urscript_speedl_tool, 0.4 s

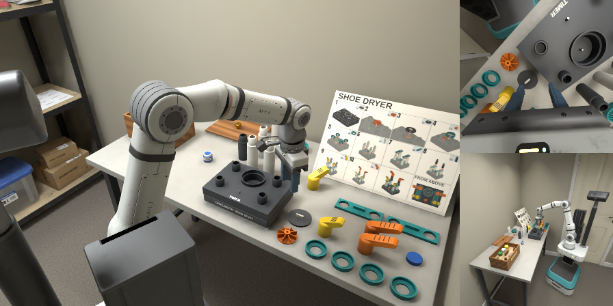R 147 627 779, 1 100 0, -31 0 95, 50. Base. Camera 752, -2 55 83, 100 4 0

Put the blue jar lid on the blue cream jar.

speedl(in_tool([-0.134, -0.156, 0.000, 0.00, 0.00, 0.27]), a=5)
rq_move(140)
set_base([0.000, 0.000, 0.000])
